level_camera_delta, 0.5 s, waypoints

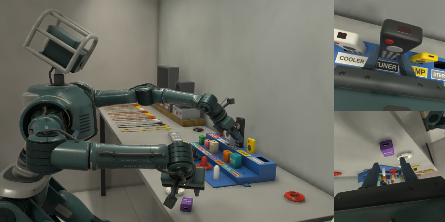R 64 402 876, 14 71 69, -98 0 19, 48. L 301 366 1320, 65 73 21, 31 0 -95, 44. Base. Camera 463, 0 19 98, 100 -2 0

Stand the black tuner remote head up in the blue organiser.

R502529512500501501500 L500501501500500500511 B500500500
